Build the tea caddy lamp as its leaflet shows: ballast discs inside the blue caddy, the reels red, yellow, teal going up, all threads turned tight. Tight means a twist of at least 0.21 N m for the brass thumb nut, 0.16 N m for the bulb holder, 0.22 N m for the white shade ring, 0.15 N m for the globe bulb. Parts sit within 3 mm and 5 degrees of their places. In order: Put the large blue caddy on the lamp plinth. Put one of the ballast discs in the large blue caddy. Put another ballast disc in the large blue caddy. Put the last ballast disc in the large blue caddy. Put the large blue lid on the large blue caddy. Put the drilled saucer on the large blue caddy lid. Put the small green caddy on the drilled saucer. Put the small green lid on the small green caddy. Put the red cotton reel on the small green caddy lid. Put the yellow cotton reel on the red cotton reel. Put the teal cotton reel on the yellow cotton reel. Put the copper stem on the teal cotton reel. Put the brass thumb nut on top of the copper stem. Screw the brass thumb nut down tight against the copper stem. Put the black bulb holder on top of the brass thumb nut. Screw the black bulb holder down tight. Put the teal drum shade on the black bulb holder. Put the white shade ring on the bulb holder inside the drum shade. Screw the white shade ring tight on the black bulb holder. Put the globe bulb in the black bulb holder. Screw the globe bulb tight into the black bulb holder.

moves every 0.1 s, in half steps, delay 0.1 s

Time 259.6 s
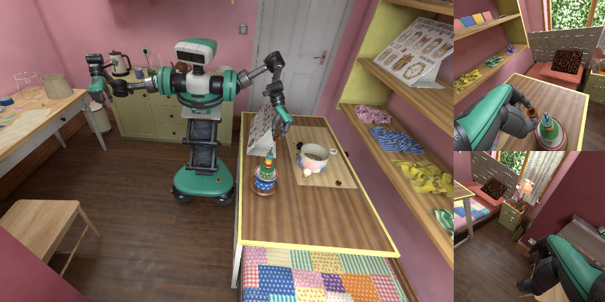C540 R349638502517599500502499400039t515510625i515583626m506544574r490540566l479539559e331652583 L563646456474592472426500567008t515470624i516439625m507455562r490457556l478458551e571599571

L473500467
L474502473
L484502484
L494500494498500501500
hold
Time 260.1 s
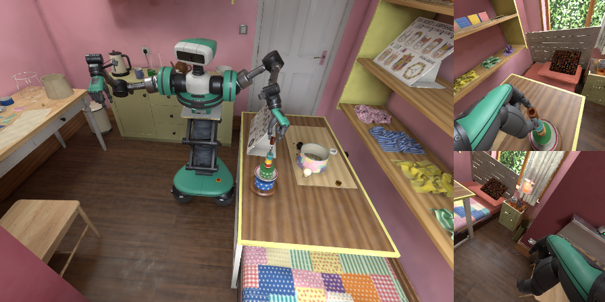C540 R349638502517599500502500400039t515510625i515583626m506544574r490540566l479539559e331652583 L558647449475593472426500567008t515470624i516439625m507455562r490457556l478458551e568597564

hold
Lt502489497
L500502500t501490498i501510497
L500506500
L501510502
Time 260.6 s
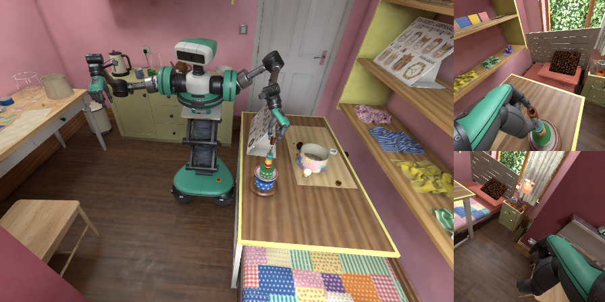C540 R349638502517599500502499400039t515510625i515583626m506544574r490540566l479539559e331652583 L558647449474592471426500567008t516470624i516439625m507455562r490457556l478458551e568597564

L501512502
L501510502
L498506501
hold
L500500500
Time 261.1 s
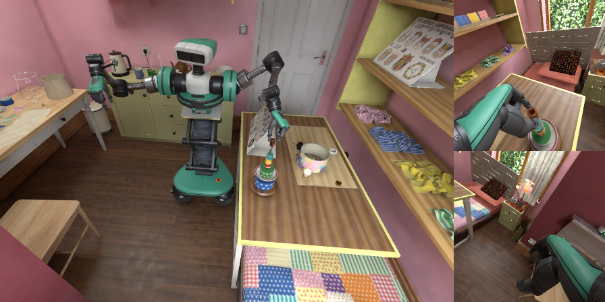C540 R349638502517599500502499400039t515510625i515583626m506544574r490540566l479539559e331652583 L558649449474592471426500567008t516470624i516439625m507455562r490457556l478458551e568597564

hold
hold
L500506500
L500518500500502500500
L500536500
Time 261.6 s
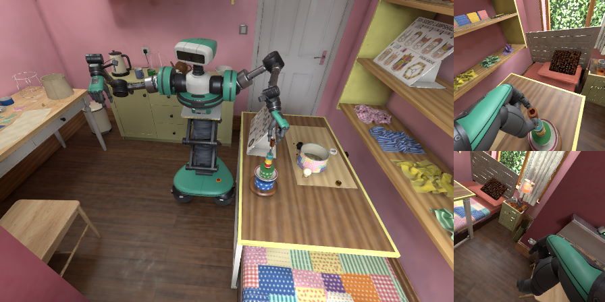C540 R349638502517599500502499400039t515510625i515583626m506544574r490540566l479539559e331652583 L558650449474592471426500567008t516470624i516439625m507455562r490457556l478458551e568598564

L501548502500504500500
L501550502
L500544500500504500500
L500532500
L500520500
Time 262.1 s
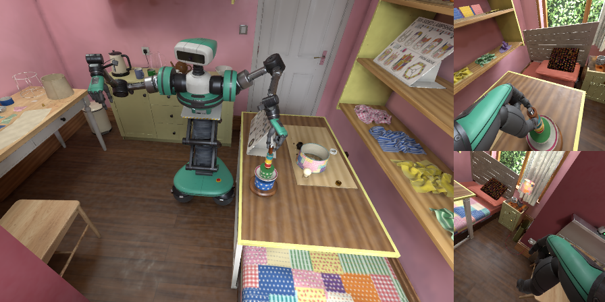C540 R349638502517599500502499400039t515510625i515583626m506544574r490540566l479539559e331652583 L558661449473592472428500569008t516470624i516439625m507455562r490457556l478458551e570600562

L498510501
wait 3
L500500500t500496499i501505499
Lt500501500i500499500
hold
Lt500502500i500498500
Lt500502500i500498500
Lt500503500i500497500
Lt500508500i500491500m500501505r500501502l500501501
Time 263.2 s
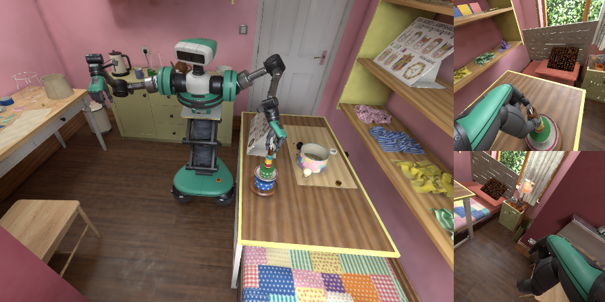C540 R349638502517599500502499400039t515510625i515583626m506544574r490540566l479539559e331652583 L558663449473592472428500570012t516472624i516436625m507455562r490457556l478458551e570601562

Li499491500m500502507r500502506l501502505
Lt499506500m500501508r500502504l500502504
Lm499500506r500503504l501502504
Li500499500m499500505r500502504l501502503
Ll501501503
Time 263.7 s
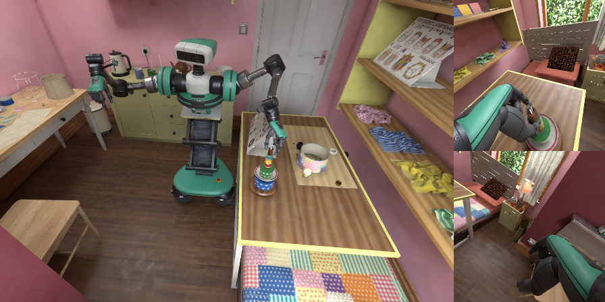C540 R349638502517599500502499400039t515510625i515583626m506544574r490540566l479539559e331652583 L558663449473592472428500570024t515480624i515426625m507457571r490459561l478461555e570601562

Lm500500502
Lr500499502
L510494510l500499501
L526486527
L546480550l500499501
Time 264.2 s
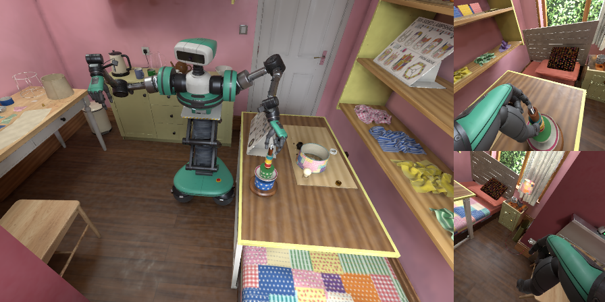C540 R349638502517599500502500400039t515510625i515583626m506544574r490540566l479539559e331652583 L559662450474592472428500570025t515481624i515426625m506457574r490460565l479461559e571601563

L558476568500498500500l500500501e529516578
L562478587500494500500e520508594
L560480601500492500500e503494605
L552484604503490501500
L541486596503490501500
